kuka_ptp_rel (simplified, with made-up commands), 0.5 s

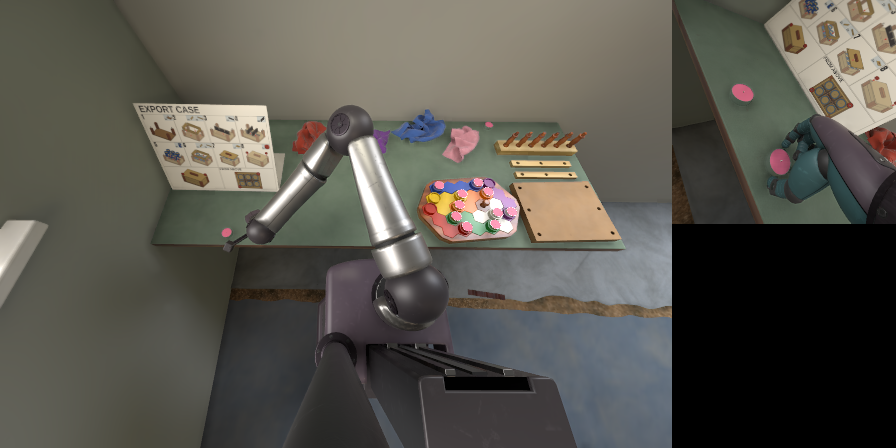R joints -22 74 53 106 52 -57 -67, 322 440 18, 0 0 -100, 82 57 0, 30, tips 15 16 124, 15 78 125, 6 44 74, -9 40 66, -21 39 60. Torso joints 705. Base. Camera 2 156 797, 41 0 -91, 0 -100 0

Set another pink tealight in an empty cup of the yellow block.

GRIP(17.7)
SET_thumb({thumb_x 0.1, thumb_y 6.2, thumb_z -0.3})
SET_index({index_x 0.1, index_y -8.5, index_z -0.3})
SET_ring({ring_x -0.5, ring_y -0.1, ring_z -1.0})
